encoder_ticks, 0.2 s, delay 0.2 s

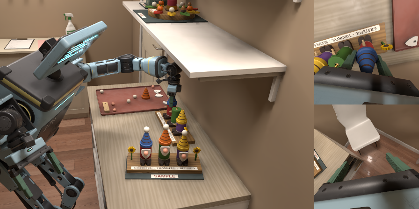R joints 151 101 -82 134 -93 98 -136, 368 -471 267, 55 -14 -82, -25 -97 0, 110. L joints 119 55 -82 74 -92 97 -159, 585 439 116, 0 0 -100, -4 100 0, 57. Torso joints 373. Base. Camera 840 -1062 920, -20 86 -48, 97 25 5
3761,3200,1117,3576,991,3161,505,110,3405,2675,1112,2888,998,3151,237,57,373,0,0,2048

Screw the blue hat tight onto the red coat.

3763,3199,1120,3574,994,3164,504,110,3427,2677,1083,2892,1014,3142,138,52,371,0,0,2048
